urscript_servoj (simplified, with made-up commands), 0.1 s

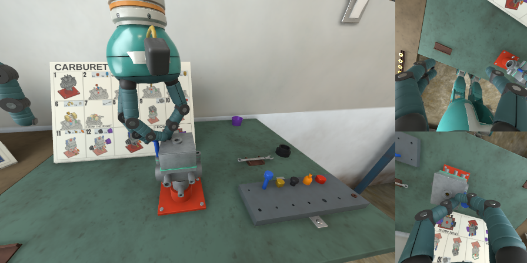R joints 90 29 -69 97 -95 94 155, 404 22 169, 1 -1 -100, -35 94 -1, 4, tips 0 -13 144, 12 -3 139, -12 20 149. L joints 85 79 -67 125 -81 87 -5, 369 239 221, 0 -1 -100, 35 -94 1, 95, tips 0 56 146, 12 -55 147, -12 -56 147. Torso joints 481. Base. Head -9 29. Camera 198 -14 283, 87 -13 -48, -15 -99 0
right: servoj([1.5735, 0.5061, -1.1977, 1.6953, -1.6522, 1.6362, 2.7101])
right: rq_move(246)
right: set_thumb([0.000, -0.013, 0.144])
right: set_index([0.012, -0.003, 0.139])
right: set_middle([-0.012, 0.020, 0.149])
left: servoj([1.4846, 1.3799, -1.1609, 2.1741, -1.4141, 1.5241, -0.0799])
left: rq_move(64)
left: set_thumb([0.000, 0.056, 0.146])
left: set_index([0.012, -0.055, 0.147])
left: set_middle([-0.012, -0.056, 0.147])
set_torso([0.481])
set_base([0.000, 0.000, 0.0000])
set_head([-0.1498, 0.4999])

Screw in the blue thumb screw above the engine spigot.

right: servoj([1.5748, 0.5026, -1.1989, 1.6903, -1.6526, 1.6360, 2.7098])
right: rq_move(201)
right: set_thumb([0.000, -0.022, 0.145])
right: set_index([0.012, 0.023, 0.147])
right: set_middle([-0.012, 0.024, 0.147])
left: servoj([1.4834, 1.3810, -1.1608, 2.1730, -1.4141, 1.5233, -0.0826])
set_head([-0.1472, 0.4990])
